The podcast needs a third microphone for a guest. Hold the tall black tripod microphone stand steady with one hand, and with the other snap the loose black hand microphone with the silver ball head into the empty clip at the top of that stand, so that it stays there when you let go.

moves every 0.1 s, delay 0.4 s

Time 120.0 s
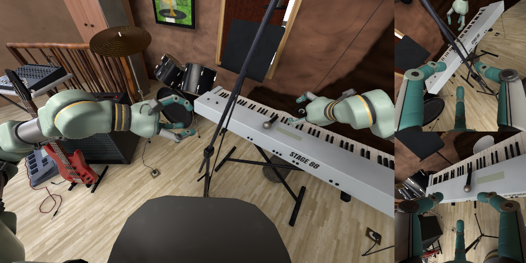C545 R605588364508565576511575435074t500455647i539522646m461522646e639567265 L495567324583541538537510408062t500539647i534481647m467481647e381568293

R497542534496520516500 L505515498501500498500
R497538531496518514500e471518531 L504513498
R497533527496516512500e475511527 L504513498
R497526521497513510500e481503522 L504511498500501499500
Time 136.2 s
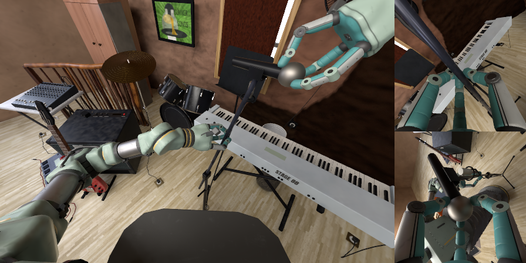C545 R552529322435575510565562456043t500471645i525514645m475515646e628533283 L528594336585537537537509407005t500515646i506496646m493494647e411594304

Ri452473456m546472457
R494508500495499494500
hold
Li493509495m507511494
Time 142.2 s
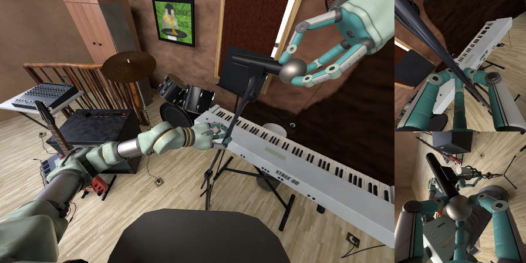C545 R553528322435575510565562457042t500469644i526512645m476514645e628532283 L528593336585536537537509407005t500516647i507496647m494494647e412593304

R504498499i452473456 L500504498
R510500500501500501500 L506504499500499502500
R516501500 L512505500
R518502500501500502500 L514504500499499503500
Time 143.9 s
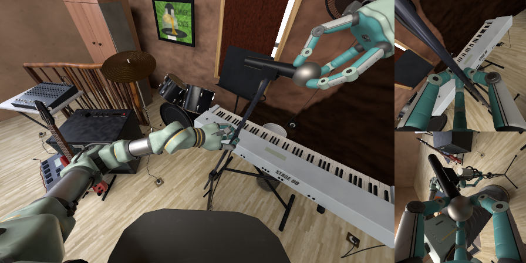C545 R560529323433574509564563456042t500471644i526514646m475515645e631534278 L536594336584539537537509407005t500516647i506497647m494495647e419594307

Rt500496500i502500499m497501500 Lt500503499i503498499m496499499
Rt500491501i507504499m490504500 Lt500510499i514492499m486493500
Ri508504499m490504499 Lt500518498i520488500m480490500
Rt500494502m492503500 Lt500520497m481491500
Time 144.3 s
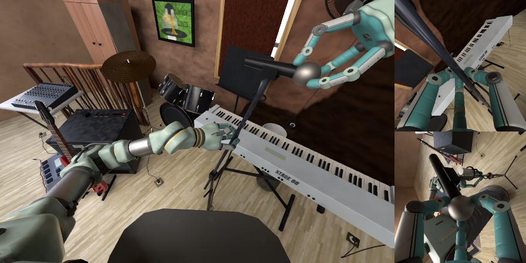C545 R561529323433574510564564456048t500469645i529517647m473517646e631534278 L535595337584539537537509407010t500519648i509495647m492493647e419594307

Rt500497501i502502500m497501500 Lt500510499
Rt500498501 Lt500498500i505497500
Rm501499500 Lt500493501m498499500
hold
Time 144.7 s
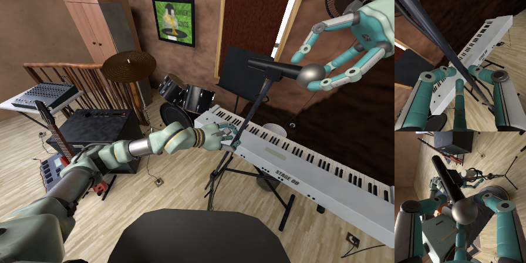C545 R561529323433574510564564457065t500461645i536520646m464521646e632534278 L535595337584539537537509408040t500534647i522487646m478487647e420594307

hold
R499498498t500495500i503502500m497502500 L498498498t500504500i504498500m496498500
R501496498 L495497497
R504492498 L492495496
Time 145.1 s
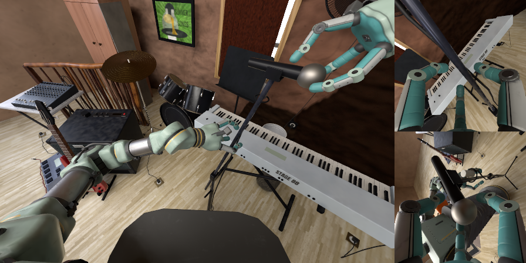C545 R561529323433573510564564457069t500458647i537522646m463521646e632534278 L536595337584539537537509408054t500536646i530483647m470483647e420594307

R508488497 L487493494
R512484496 L482491491
R516479495 L476488488
R520475495 L472486486
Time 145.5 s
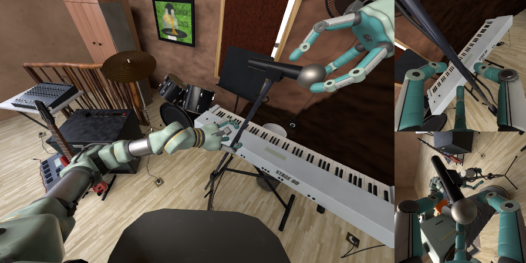C545 R561528323433574510564564457075t500454647i539523646m461523646e632534278 L535594336584539537537509408061t500539646i533481647m467481647e419594307

R522472495 L469485485
R523471495 L468485485
R522472495 L469485486
R520475495 L472486487
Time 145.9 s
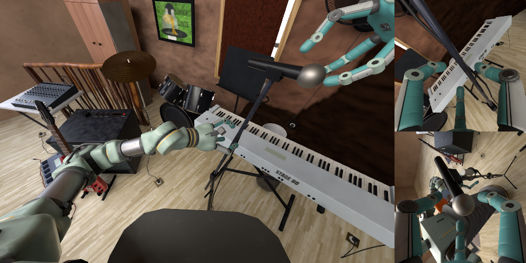C545 R566523322433573510564564457076t500454647i540523646m460523646e632530276 L529592334584539538537509408062t500539646i534481647m466481647e413592306

R517478496 L476488488
R513482496 L480490490
R508488497 L486493493
hold
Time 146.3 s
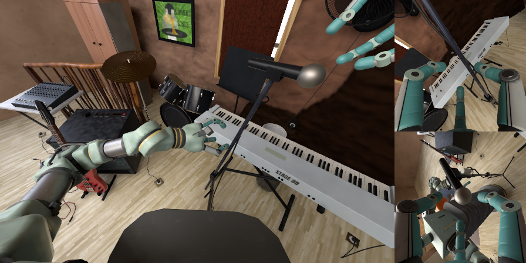C545 R574515321433573510564564457076t500454647i540523646m460523646e632525274 L519587330584539538537509408062t500539646i534481647m466481647e404588303

hold
R499498499
hold
hold
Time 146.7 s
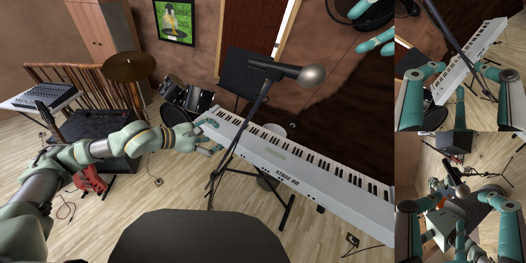C545 R578511321433573510564564457076t500454647i540523646m460523646e632522273 L515585328584539538537509408062t500539646i534481647m466481647e399586301

hold
hold
hold
hold
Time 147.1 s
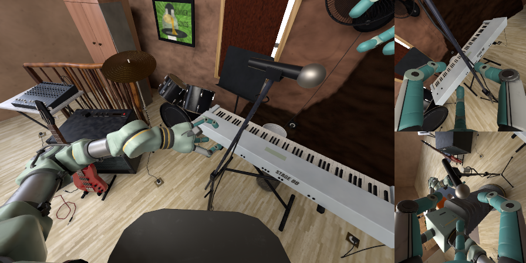C545 R578510321433574510564564457076t500454647i540523646m460523646e632521273 L514585327584539537537509408062t500539646i534481647m466481647e399586301

hold
hold
hold
hold
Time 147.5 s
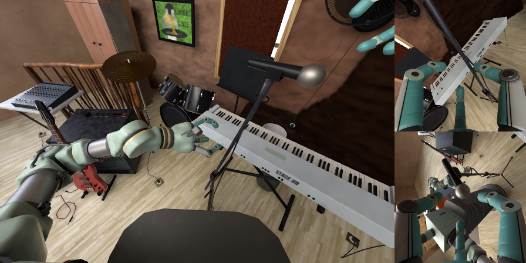C545 R578510321433574510564564457076t500454647i540523646m460523646e632521273 L514585327584539537537509408062t500539646i534481647m466481647e399586301

hold
hold
hold
hold
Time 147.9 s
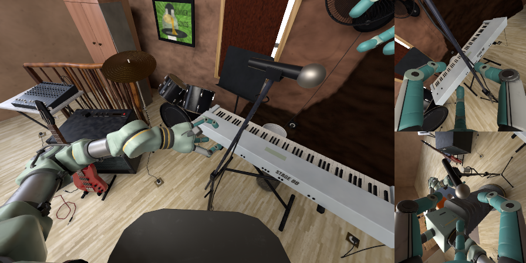C545 R578510321433574510564564457076t500454647i540523646m460523646e632521273 L514585327584539537537509408062t500539646i534481647m466481647e399586301

done
